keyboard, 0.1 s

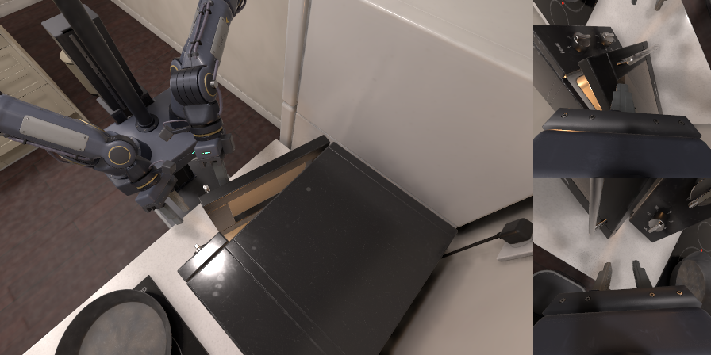R -243 670 233, 45 80 -40, -10 -40 -91, 38. L -107 546 270, 16 85 -51, -2 52 86, 0. Camera 1699, -1 89 46, 100 1 0

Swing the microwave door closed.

L> d8 s13 q1
